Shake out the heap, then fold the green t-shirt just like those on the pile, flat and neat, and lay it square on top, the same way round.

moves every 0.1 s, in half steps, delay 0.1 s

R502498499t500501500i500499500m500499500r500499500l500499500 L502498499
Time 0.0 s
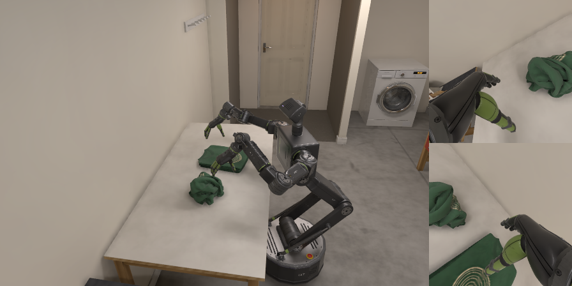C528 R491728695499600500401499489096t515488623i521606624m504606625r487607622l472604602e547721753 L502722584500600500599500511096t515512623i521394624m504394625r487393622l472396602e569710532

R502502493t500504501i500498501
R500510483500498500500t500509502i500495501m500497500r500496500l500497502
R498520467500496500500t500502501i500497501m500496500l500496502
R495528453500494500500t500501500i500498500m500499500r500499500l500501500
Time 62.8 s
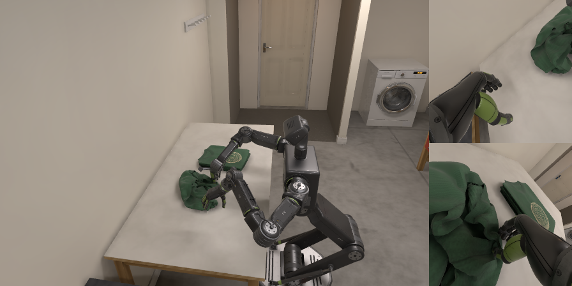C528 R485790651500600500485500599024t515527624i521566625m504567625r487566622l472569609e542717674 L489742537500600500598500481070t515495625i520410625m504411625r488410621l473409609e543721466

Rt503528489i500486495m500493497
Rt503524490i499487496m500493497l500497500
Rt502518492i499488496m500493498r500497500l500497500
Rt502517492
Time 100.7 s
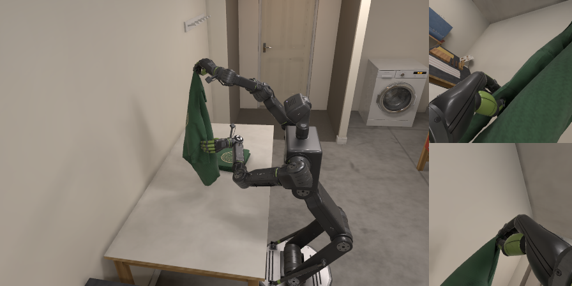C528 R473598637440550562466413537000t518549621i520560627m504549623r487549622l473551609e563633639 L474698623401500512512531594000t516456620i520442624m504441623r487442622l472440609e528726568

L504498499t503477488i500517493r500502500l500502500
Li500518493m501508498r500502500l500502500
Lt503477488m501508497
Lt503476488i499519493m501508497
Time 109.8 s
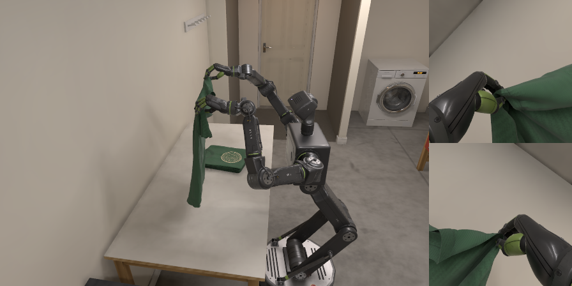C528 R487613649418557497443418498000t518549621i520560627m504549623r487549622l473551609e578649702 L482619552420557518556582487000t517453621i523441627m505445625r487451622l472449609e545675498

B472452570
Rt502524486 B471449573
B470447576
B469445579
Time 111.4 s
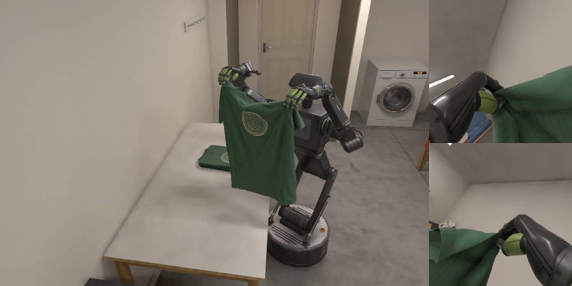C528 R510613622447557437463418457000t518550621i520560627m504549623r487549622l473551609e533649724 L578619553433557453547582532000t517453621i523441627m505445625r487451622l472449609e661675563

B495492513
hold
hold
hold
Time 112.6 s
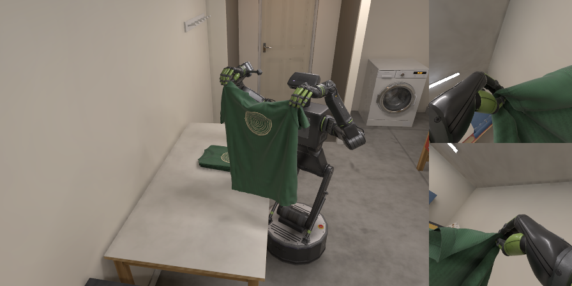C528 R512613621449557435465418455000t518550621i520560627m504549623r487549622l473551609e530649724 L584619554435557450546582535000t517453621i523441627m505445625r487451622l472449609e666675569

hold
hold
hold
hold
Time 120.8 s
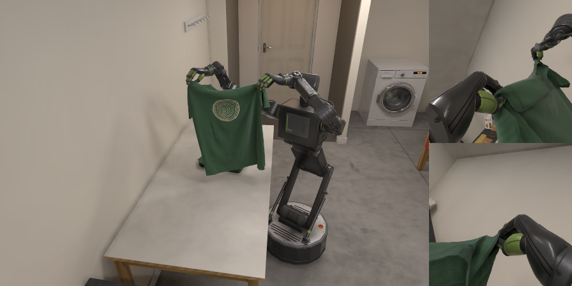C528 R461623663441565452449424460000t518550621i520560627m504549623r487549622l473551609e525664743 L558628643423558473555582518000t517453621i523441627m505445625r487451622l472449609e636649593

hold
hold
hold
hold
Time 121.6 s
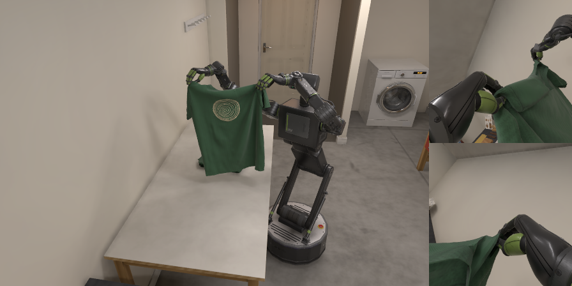C528 R461623662440564452449424460000t518550621i520560627m504549623r487549622l473551609e525664743 L558628643423557473554582518000t517453621i523441627m505445625r487451622l472449609e637649593

hold
hold
hold
hold
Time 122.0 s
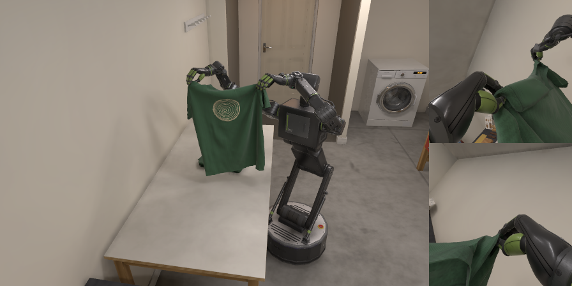C528 R461623662440564452450424460000t518550621i520560627m504549623r487549622l473551609e525664743 L558628643423557473554582518000t517453621i523441627m505445625r487451622l472449609e637649593

R504498500
hold
hold
hold
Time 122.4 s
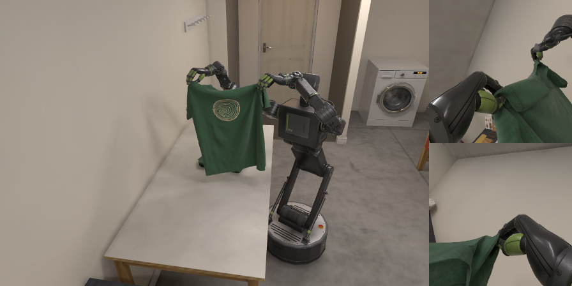C528 R461623662440564452450423460000t518550621i520560627m504549623r487549622l473551609e525664743 L558628643423557473554582518000t517453621i523441627m505445625r487451622l472449609e637649593

hold
hold
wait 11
R504506499 L504508499502500499500e504500499
R503518497e500508511 L503520497501500497500
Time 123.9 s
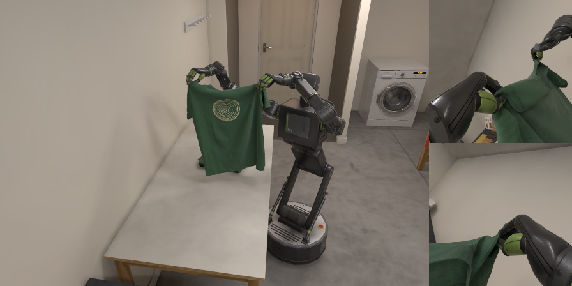C528 R461623662440564452450424460000t518550621i520560627m504549623r487549622l473551609e525664743 L558628643423557473554582518000t517453621i523441627m505445625r487451622l472449609e637649593

R502534493502500499500e499512515 L504532494501500497500
R503542490503500497500 L503544490502500495500
R501552485503500497500 L501552487502500493500
R498554479503500497500 L501556480502500495500
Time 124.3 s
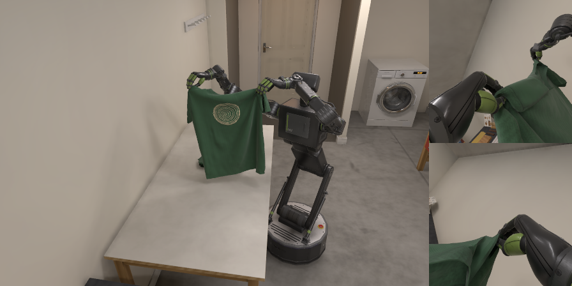C528 R461630661441566453449425459000t518550621i520560627m504549623r487549622l473551609e525667745 L558635642424560474557580519000t517453621i523441627m505445625r487451622l472449609e637651591

R499554475503500497500 L501556476502498495500
R500552468503500497500 L501554470502496495500
R499550464503502497500 L500550466502496495500
R498548460 L498548460502498495500
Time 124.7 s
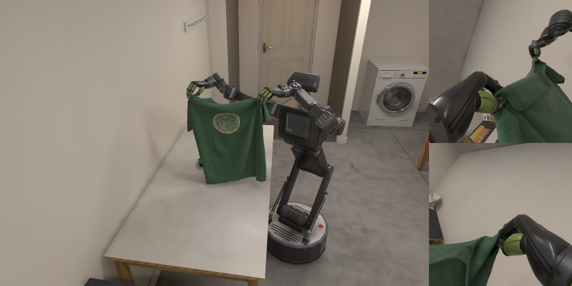C528 R460643655443568454447427457000t518550621i520560627m504550623r487549622l473551609e523671746 L558648637427563474559577521000t517453621i523441627m505445625r487451622l472449609e637659586

R495546455501502497500 L496548456502498495500e516534475
R494546451503502497500 L495548453500496496500e520534473
R495544448 L494546451500496496500e520538473
R495544448501500497500 L496544450503496497500e520538475
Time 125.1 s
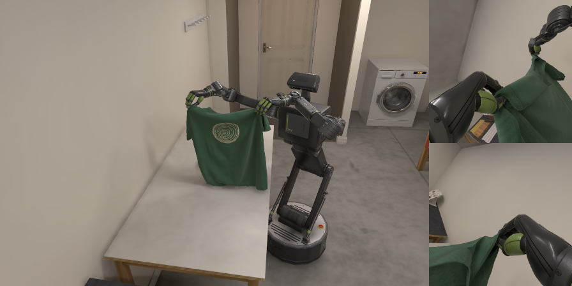C528 R459654645444570456445429457000t518550621i520560627m504550623r487549622l473551609e521672741 L556660627430566473562575524000t517453621i523441627m505445625r487451622l472449609e640667579

R495544448503502497500 L496544450503498497500
R495542448503502497500 L495544448500498496500
R495542448 L495544448500496496500
R496544450501502497500 L494546451503496497500
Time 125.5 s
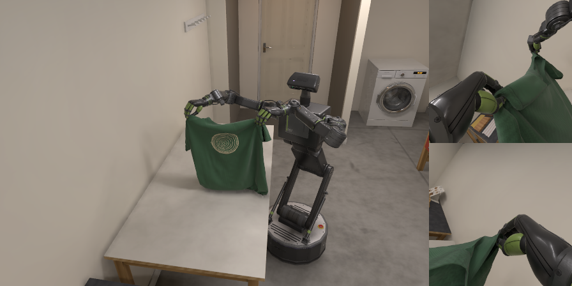C528 R457665634445573458442431456000t518550621i520560627m504550623r487549622l473551609e519673733 L554670616433569473564573526000t517453621i523441627m505445625r487451622l472449609e646675574

R495546453503502497500 L493546453503496497500
R495544453 L495546455500496496500
R495546455502500499500 L495546455500494496500
R495546455501502497500e496508456 L496544456503494497500e521526492
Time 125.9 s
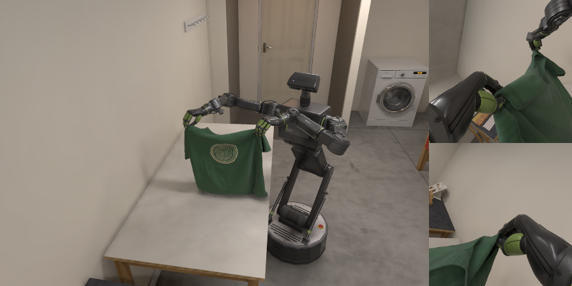C528 R455675623446574460441433455000t518550621i520560627m504550623r487549622l473551609e518674724 L552681605436571472565570529000t517453621i523441627m505445625r487451622l472449609e650684570

R495546455e497510454 L496546456503494497500
R497544454e498510451 L496544456501494497500
R495546455502502499500e500516451 L496546456501494497500
R495546455e501520448 L496546456503494497500
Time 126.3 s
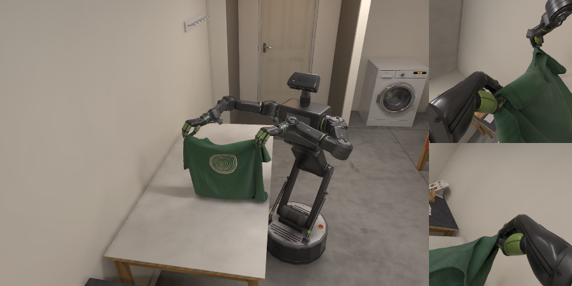C528 R453687613447576461439434455000t518550621i520560627m504550623r487549622l473551609e517677715 L550691595439573470565568533000t517453621i523441627m505445625r487451622l472449609e654690569

R495546455501502497500 L494546457503494497500
R496546456 L494544457500494496500
R496544456 L496544456500494496500
R495546455502502499500 L495544459503494497500
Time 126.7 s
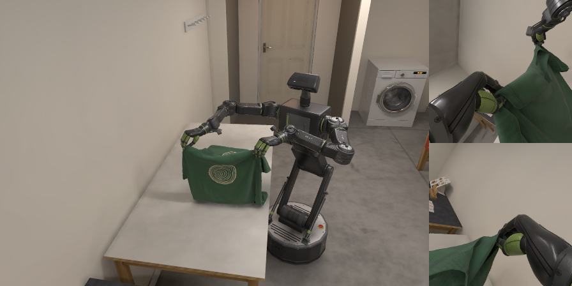C528 R451698603448577463438436455000t518550621i520560627m504550623r487549622l473551609e517681704 L548702585443576468566565537000t517453621i523441627m505445625r487451622l472449609e656696568

R497546454501502497500 L494544457503492497500
R495544455 L496544456501494497500e506516500
R496540461502502499500 L496540463501494497500
R498534467 L497534469
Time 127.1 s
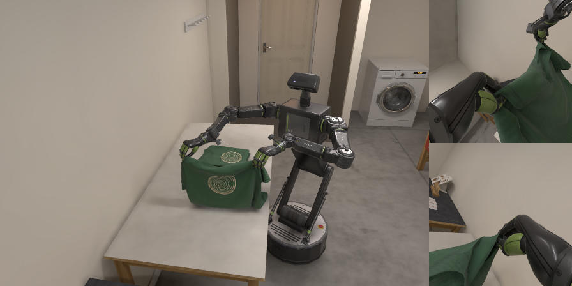C528 R449708592449578464436437455000t518550621i520560627m504550623r487549622l473551609e520686692 L546712575446578467566563541000t517453621i523441627m505445625r487451622l472449609e658701568

R500524477500500500500 L498524477501496497500
R501516485 L500514483
R502506495 L500506496
hold
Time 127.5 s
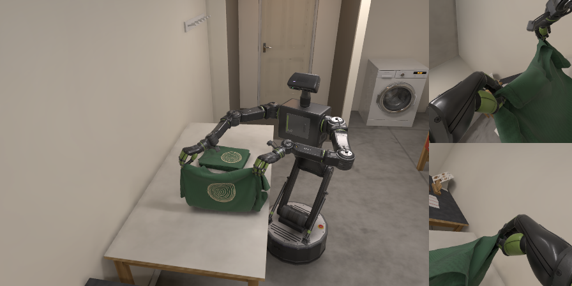C528 R448715586449578465436438455000t518550621i520560627m504550623r487549622l473551609e524690683 L545719569449579466566561544000t517453621i523441627m505445625r487451622l472449609e658703568

R503496503
L503496501
hold
hold
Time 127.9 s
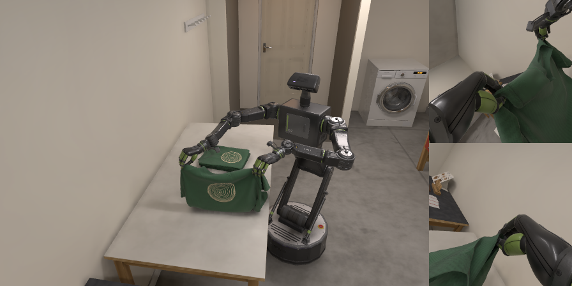C528 R448715586449578465436438455000t518550621i520560627m504550623r487549622l473551609e524690682 L545719569449579466566561544000t517453621i523441627m505445625r487451622l472449609e659704568

hold
R506496504 L501496502
hold
R503496503
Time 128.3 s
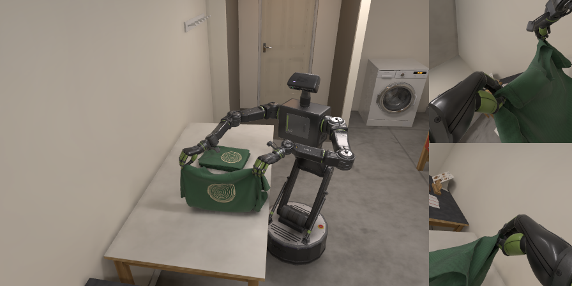C528 R448715586449578465436438455000t518550621i520560627m504550623r487549622l473551609e524690683 L545719569449579466566561544000t517453621i523441627m505445625r487451622l472449609e658704568

hold
hold
hold
hold
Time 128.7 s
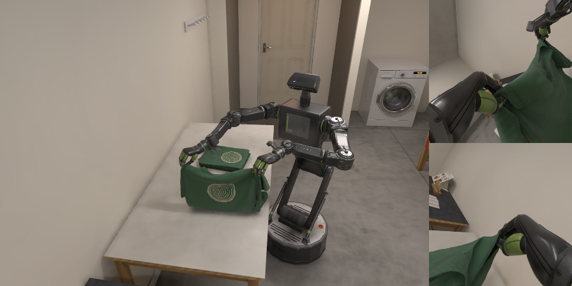C528 R448715586449578465436438455000t518550621i520560627m504550623r487549622l473551609e524690683 L545719569449579466566561544000t517453621i523441627m505445625r487451622l472449609e658704568

hold
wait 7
R504496505 L503498503 B501500500
R505496507 L504498505 B502501500
R504498509 L503498507 B503502500
